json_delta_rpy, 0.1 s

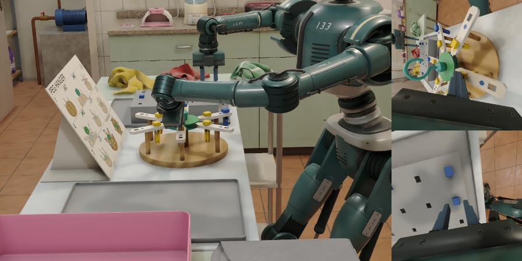R 254 -483 108, -1 -1 -100, -94 34 0, 32. L 496 -69 130, -40 -65 -65, 33 56 -76, 0. Base. Camera 1038 1613 697, -31 -89 -32, -94 34 -3

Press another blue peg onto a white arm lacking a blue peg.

{"right": {"position": {"x": -0.1, "y": 0.0, "z": -7.3}}}
